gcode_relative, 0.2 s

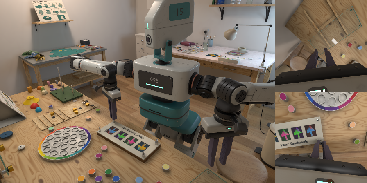R 301 -161 60, 0 0 -100, -35 -94 0, 13. L 377 394 127, 0 -1 -100, 70 -72 0, 30. Base. Camera 907 479 617, -71 -55 -43, -60 80 -3

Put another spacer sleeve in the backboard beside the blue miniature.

T1 G91 G1 X0.0 Y-0.1 Z-4.6 A0.0 B0.0 C0.0 S7.5
